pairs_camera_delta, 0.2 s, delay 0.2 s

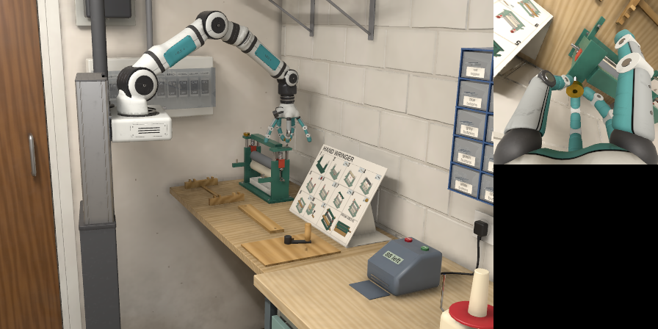R 167 -109 2412, 1 97 26, -7 -26 96, 24, tips 0 -20 146, 89 -29 146, 11 15 147, -13 16 146, -89 -29 145. Base. Camera 1598, 1 -97 -25

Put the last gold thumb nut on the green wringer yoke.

position x=+0 y=+0 z=-2 grip=-15 thumb thumb_x=+0 thumb_y=+10 thumb_z=-5 index index_x=+0 index_y=+0 index_z=+0 middle middle_x=-5 middle_y=-8 middle_z=-4 ring ring_x=+4 ring_y=-9 ring_z=-4 little little_x=+0 little_y=+0 little_z=+0 | base forward=+0 left=+0 turn_left=+0.0
